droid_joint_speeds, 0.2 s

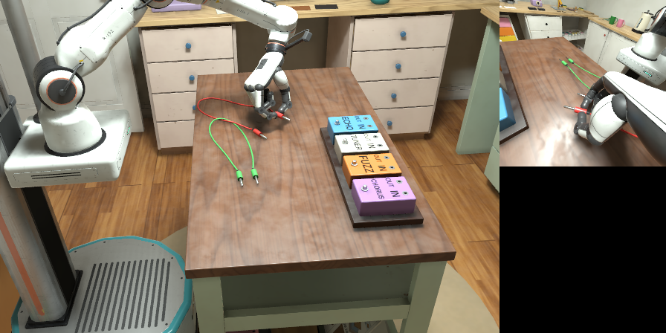R joints -22 49 71 -63 114 143, 633 84 896, 26 -29 -92, -82 -57 -5, 0, tips 25 51 154, 26 80 156, 9 62 97, -14 57 87, -30 57 78. Torso joints 495. Camera 493 -1195 1605, 3 82 -57, 100 -6 -3

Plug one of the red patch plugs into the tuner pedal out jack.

[0.45, -0.33, -0.05, 0.83, -0.28, 0.06, 1.00, 0.000, 0.021, -0.011, 0.001, -0.023, -0.014, 0.000, 0.000, -0.018, 0.001, 0.005, -0.014, -0.003, 0.005, -0.013, -0.001]
